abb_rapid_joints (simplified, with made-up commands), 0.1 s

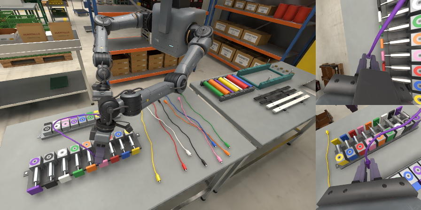R joints 91 7 -114 72 -26 -5 -74, 651 115 120, 45 53 -72, 78 -63 2, 14. L joints 58 12 -12 45 -24 -74 -15, 787 328 136, 45 18 -88, -54 -73 -42, 14. Torso joints 450. Base. Camera 873 671 678, -57 -50 -65, -70 71 7
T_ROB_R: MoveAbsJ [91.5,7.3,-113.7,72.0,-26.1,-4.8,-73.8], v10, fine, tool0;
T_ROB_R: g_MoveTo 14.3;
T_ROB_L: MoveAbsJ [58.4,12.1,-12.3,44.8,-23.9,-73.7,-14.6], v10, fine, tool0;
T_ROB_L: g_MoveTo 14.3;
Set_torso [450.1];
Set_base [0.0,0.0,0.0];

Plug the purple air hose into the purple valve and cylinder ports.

T_ROB_R: MoveAbsJ [91.4,7.1,-113.7,71.9,-26.2,-4.9,-73.7], v400, fine, tool0;
T_ROB_R: g_MoveTo 0.0;
T_ROB_L: MoveAbsJ [58.2,12.3,-12.2,45.1,-24.1,-73.7,-14.6], v500, fine, tool0;
T_ROB_L: g_MoveTo 0.5;
Set_base [5.3,9.0,-6.0];
